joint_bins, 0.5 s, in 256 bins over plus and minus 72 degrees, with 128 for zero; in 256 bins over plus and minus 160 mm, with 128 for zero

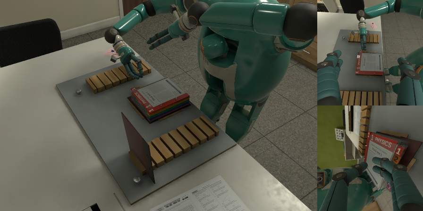R joints 9 69 -7 104 128 -72 85, 343 -267 141, -1 88 -47, 17 -47 -87, 10, tips 0 -14 145, 12 13 146, -12 13 146. L joints 131 56 -93 120 -44 31 -114, 321 -101 387, -9 -71 -70, -99 13 0, 126, tips 0 75 145, 12 -74 147, -12 -74 147. Torso joints 468. Base. Camera 983 644 947, -47 -57 -67, -77 64 0

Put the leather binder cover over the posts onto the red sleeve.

157 105 122 115 115 130 97 24 128 127 128 128 128 128 128 128 128 128 128 128 128 128 128 128 255 128 128 128 128 128 128 128 128 128 128 128 128 128
